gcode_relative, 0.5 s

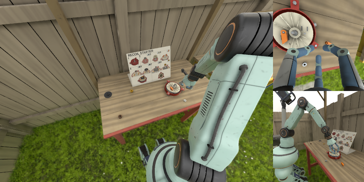R 389 -369 900, 27 -31 -91, -40 -90 18, 29, tips 0 -22 147, 19 11 147, -20 11 147. Base. Camera 43 187 1492, 56 -19 -81, -32 -95 0

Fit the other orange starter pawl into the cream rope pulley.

G91 G1 X-18.0 Y-67.6 Z-25.3 A-8.9 B12.4 C23.0 S28.6
